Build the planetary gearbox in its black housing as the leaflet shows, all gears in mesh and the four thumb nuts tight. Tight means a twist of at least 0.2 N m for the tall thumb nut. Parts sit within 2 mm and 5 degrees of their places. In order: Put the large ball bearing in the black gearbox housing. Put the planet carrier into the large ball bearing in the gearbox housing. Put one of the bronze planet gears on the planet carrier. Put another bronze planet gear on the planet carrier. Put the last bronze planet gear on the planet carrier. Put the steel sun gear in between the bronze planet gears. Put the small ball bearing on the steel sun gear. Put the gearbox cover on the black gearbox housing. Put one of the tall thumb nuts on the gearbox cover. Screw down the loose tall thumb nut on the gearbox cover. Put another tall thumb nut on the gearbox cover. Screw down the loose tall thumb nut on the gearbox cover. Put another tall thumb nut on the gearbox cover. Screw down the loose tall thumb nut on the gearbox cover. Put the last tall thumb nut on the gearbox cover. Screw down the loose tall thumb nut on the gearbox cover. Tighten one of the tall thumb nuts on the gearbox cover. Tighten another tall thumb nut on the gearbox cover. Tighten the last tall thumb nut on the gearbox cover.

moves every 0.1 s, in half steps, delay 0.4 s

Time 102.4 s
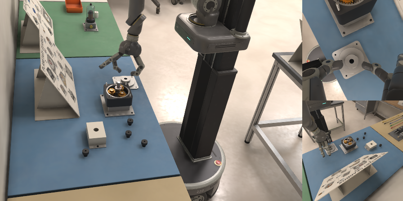C536 R495744634491595471403499526049t500463659i530625657m500535660r470625656e504581638

hold
R500514500
R500526502498502500500
R498530502
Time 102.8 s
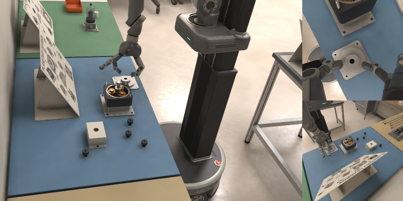C536 R495745634491595471403499526049t500463659i530625657m500535660r470625656e504581638

R500524500
R502514500
hold
hold
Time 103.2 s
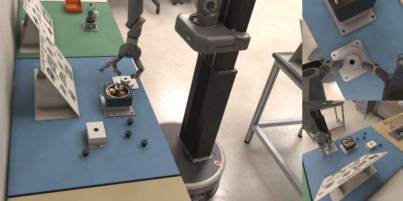C536 R495748635492595470404500527049t500463659i530625657m500535660r470625656e502584638

hold
hold
R500502498t500504500m500496500
Rt500505500m500495500
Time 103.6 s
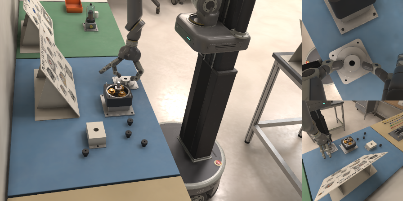C536 R495751635491595470404500527049t500463659i530625657m500535660r470625656e500588638

Rt500505499
Rm500495500
Rt500497500m500495500
Rt500504498i500499500m500496498r500499501
Rt500510496i500495504m500487494r500494505
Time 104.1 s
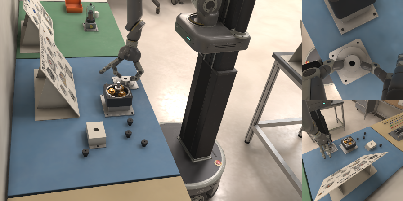C536 R495751634491595470404500527043t500465659i530625657m500531660r470625656e499588638

Rt500517494i500493506m500480490r500493506
Rt500518493i500492506m500477488r500493506
Ri500492506m500476488r500492506
Ri500492506r500492506
Ri500492505r500492506
R498496500i500492505r500492505
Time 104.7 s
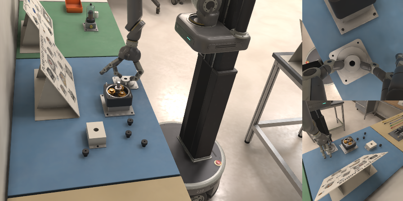C536 R495751634491595470404500527041t500466659i530620661m500530661r470620661e499588638

R498478498i500492505r500492505
R499456494i500492505r500492505
R496434479i500492505r500492505e551434497
R492422464i500491504r500493504
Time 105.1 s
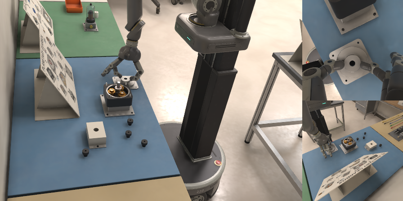C536 R495751634492595470404500527040t500466659i530610668m500530661r470611668e499588638

R487418449
R486420443
R484426440500500500500
R484432438
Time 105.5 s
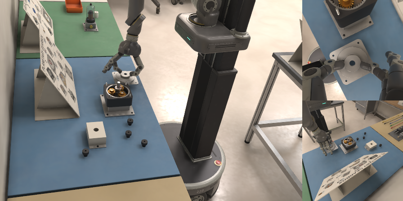C536 R494740631491595470404499527040t500466659i530601674m500530661r470602674e506579638

R486438429
R487444423
R490454417
R492466415500502500500
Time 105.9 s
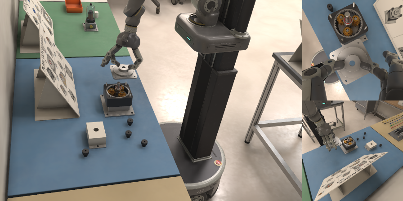C536 R491724619491595470404499527040t500466659i530595676m500530661r470599675e522564637

R493480413
R495496414
R496518440
R497534471
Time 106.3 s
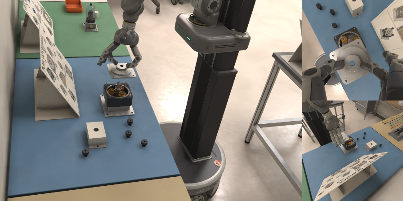C536 R488712601491595471404499527040t500466659i530595676m500530661r470599675e535557630

R497540493
R500536502
R502520502
hold
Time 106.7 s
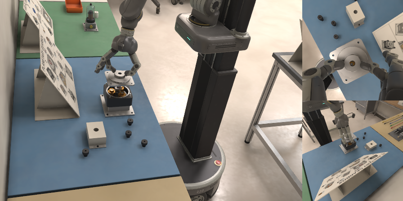C536 R488714586491595471404499528040t500466659i530595676m500530661r470599675e537559621

hold
hold
hold
R500500500
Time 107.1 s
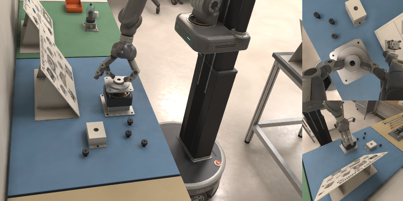C536 R487721585491595471404499528040t500466659i530595676m500530661r470598675e530564620

R500504502
R500508502498500500500
R500510502
R500510502
R500508500498500498500
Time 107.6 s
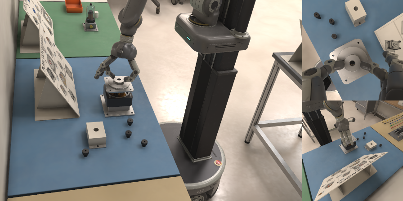C536 R487721585491595471404499528040t500466659i530595676m500530661r470598675e529564620

R500508500
R500510502
R500510502
R500508500
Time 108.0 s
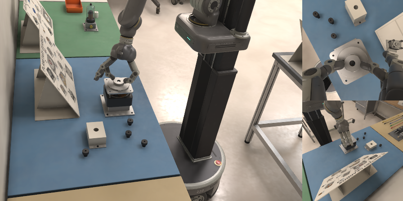C536 R487723586491595470404500528040t500466659i530595676m500530661r470598675e527565621

R500508500
R502510500
R500510500
R500510500
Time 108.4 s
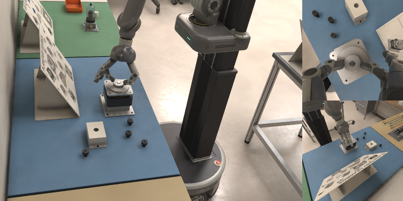C536 R487726586492595469404501528040t500466659i530595676m500530661r470598675e524567621

R500508502e488508508
R502506502
hold
hold
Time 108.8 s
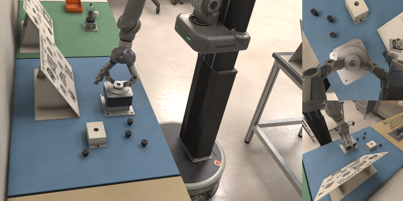C536 R487728586492595469404501528040t500467659i530595676m500530661r470598675e522569621

R500502500
hold
hold
R500504500t500510496m500486494r500499500
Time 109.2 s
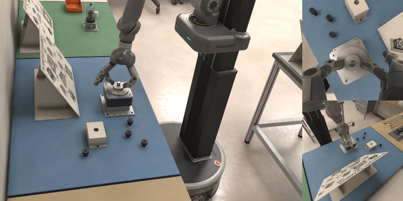C536 R487729586492595469404501528040t500467659i530595676m500530661r470598675e520570622

Rt500501500m500498500r500499500
Rt500498500m500501500r500501500
R500500500t500497500m500503500r500501500
R500478500t500496500m500505500
R500454500t500495501i500507497m500506501r500506497
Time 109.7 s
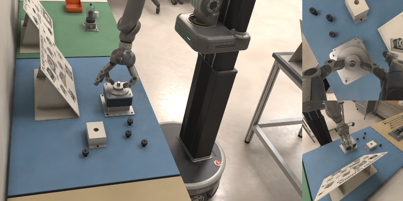C536 R487729586492595469404501528040t500467659i530595676m500530661r470598675e520570622

R502446500t500497501i500518490m500504501r500514491
R502456498500498500500i500520489m500501501r500519488
R500476498i500519487r500517488
Rt500501500i500513491r500513490
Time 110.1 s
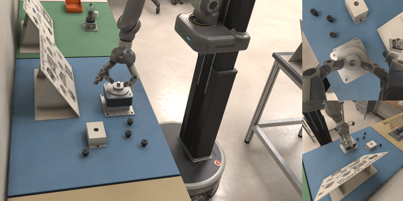C536 R487725586492595469404501528048t500463659i530596675m500534661r470600675e524566623

Ri500509493r500508493
hold
Ri500502498
Rt500493506m500507506
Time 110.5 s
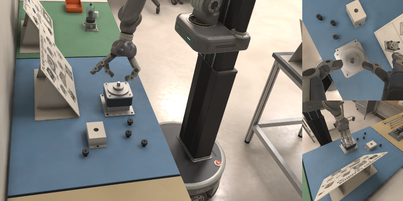C536 R487718586492595469404500527050t500462660i530619662m500536662r470620661e530562622

Rt500479515m500524515
Rt500458518i500503497m500537517
Rt500457512m500541511
Rt500467503
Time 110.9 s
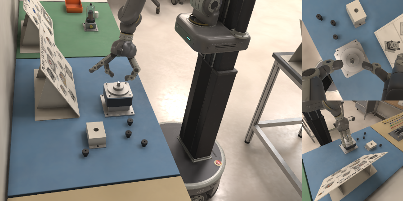C536 R487718586492595469404501527050t500462660i530623658m500536662r470624657e530563622

Rm500519499
Rt500491497
hold
hold
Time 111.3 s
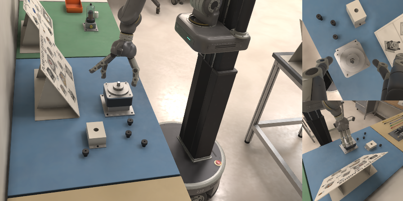C536 R487719586492595469404501527142t500417678i530622659m500582680r470624657e530563622

R495484481501500508500t500502500i500502498m500496500
R490472464503500519500t500512500m500488500
R492482464503500519500t500513500
R495498473502500513500t500511499i500503497m500490499e498502502
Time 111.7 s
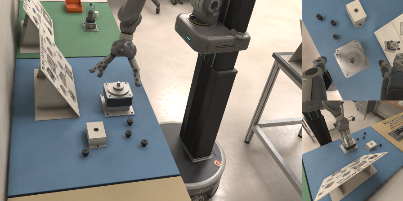C536 R487719586492595469404501527152t500410676i530622659m500591678r470624657e530563622

R494506479501498508500t500507499m500490499e498506487
R496506477501498508500t500506500m500489500e507506473
R496506477501498508500t500506500m500489500e515506462
R496506479501498508500t500506500m500488500e523508451
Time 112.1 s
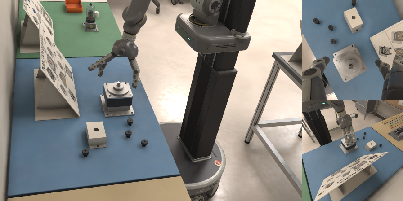C536 R485715579481594471404489527134t500421676i530621660m500578679r470624657e533561622

R494506479500500510500t500507500m500489500e530508444
R494504477502500511500t500507500m500488500e530510444
R494504477502498511500t500508500m500488500e532512447
R487512459500494512500t500509500m500488500e527522438
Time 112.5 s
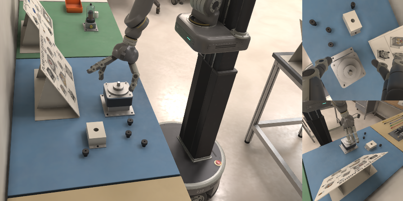C536 R484717574476593471405483525114t500428676i530621661m500565678r470624657e535562614

R477522423501486518500t500509500m500488500e527542415
R467528397501478518500t500509500m500488500e522554410
R467530389502474514500t500509500m500488500e502556431
R466530391502472511500t500509500m500488500
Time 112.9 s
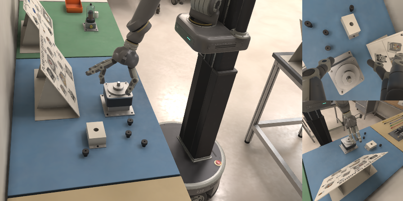C536 R483718569470591471406477524095t500434676i530621661m500553678r470624657e540564606

R464528392505472507500t500509500m500488500
R469526399508474503500t500511500m500495500
R474520416508480499500t500512500m500495500
R475514431508484499500t500512500
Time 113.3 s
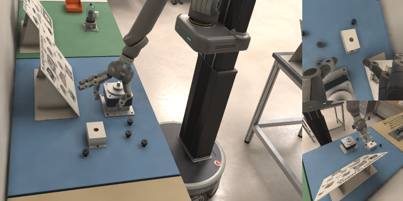C536 R476724547466588467406466507071t500444676i530621661m500539678r470624657e542574590

R475512435511486498500t500512500e414554538
R475514431515486495500e420570527
R475514431519488493500t500506498i500502498m500489497r500498502e438580507
R478516437522490492500t500506500i500504496m500499500r500501500e462584485
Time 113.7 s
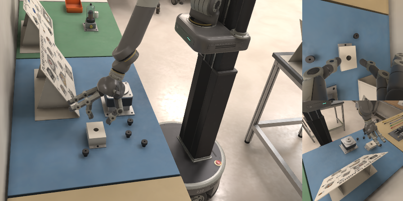C536 R470730526470590467407465488051t500456676i530621661m500530678r470624657e527585591

R483518446522492492500t500508498i500502498m500489497r500497502
R487520449521492494500t500503500i500505496m500505501r500501499
R487524457519494493500m500505501
R489534468515496495500t500499501r500503497
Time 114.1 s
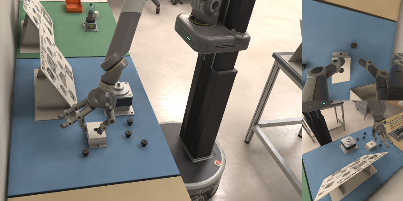C536 R465734512477595477407471475035t500466676i530620661m500524677r470624658e511599596

R493534481509496497500i500504496r500505496
R497520491504498501500
hold
Ri500504496
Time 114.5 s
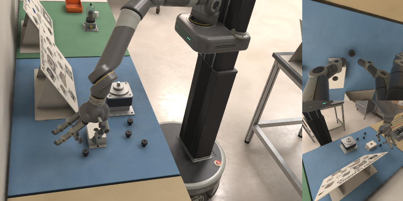C536 R462739502485598491407482467033t500470675i530622660m500526678r470622660e510619587

Rr500502498
hold
hold
R498510500
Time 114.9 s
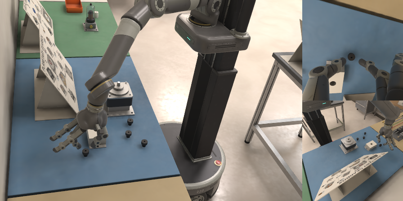C536 R462743500485599494408484465036t500469676i530621660m500528678r470623658e512628582

R498524500r500503497
R500528500
R500524500
R500522502
R498518500
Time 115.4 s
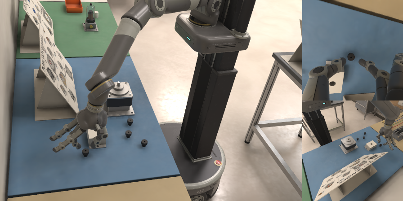C536 R462743500485599494408484465036t500469676i530622660m500528678r470623659e512628582

R500512500
hold
hold
hold
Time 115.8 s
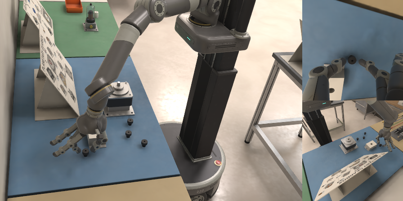C536 R462749500485599494408484465036t500469676i530622660m500528678r470623659e512633581

hold
Rt500508500m500493501r500505496
Rm500494502
Rr500504496
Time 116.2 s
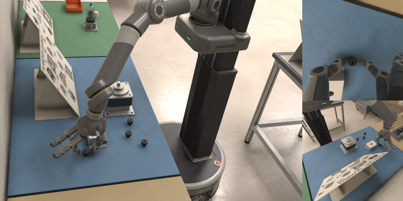C536 R462751500485599494408484465036t500469676i530622660m500528678r470623659e512634581

Rm500493500r500501499
Rt500504500m500492500
Rt500505499m500491499
Rt500507499m500491499
Rt500508498m500490498
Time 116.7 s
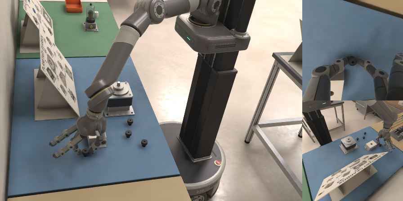C536 R462751500485599494408484465025t500475676i530622660m500524680r470627655e512634581

Rt500509497
Rt500510496
hold
hold
